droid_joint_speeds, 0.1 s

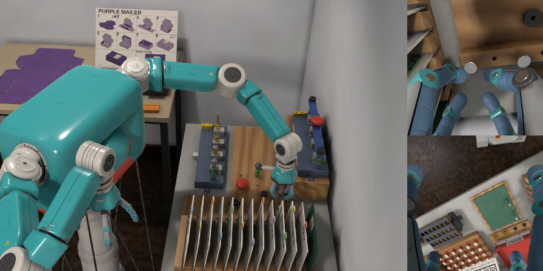R joints 68 64 -27 136 -65 115 -128, 283 -249 401, 0 0 -100, 79 62 0, 126, tips 0 -73 123, 72 0 123, 0 72 123, -72 0 123. L joints 78 48 -99 61 104 -63 -4, 565 340 116, 0 1 -100, -87 50 0, 29, tips 0 21 123, 21 0 123, 0 -21 123, -21 0 123. Torso joints 554. Base. Camera 896 -935 1388, -35 70 -62, 89 45 1

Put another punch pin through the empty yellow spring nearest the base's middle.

[-0.01, 0.01, 0.01, -0.01, -0.01, 0.00, -0.02, 0.00, 0.000, 0.000, 0.000, 0.000, 0.000, 0.000, 0.000, 0.000, 0.000, 0.000, 0.000, 0.000, -0.02, -0.09, 0.06, -0.17, 0.07, -0.07, -0.10, 0.77, 0.000, 0.000, 0.000, 0.000, 0.000, 0.000, 0.000, 0.000, 0.000, 0.000, 0.000, 0.000, 0.000, 0.000, 0.000, 0.00]
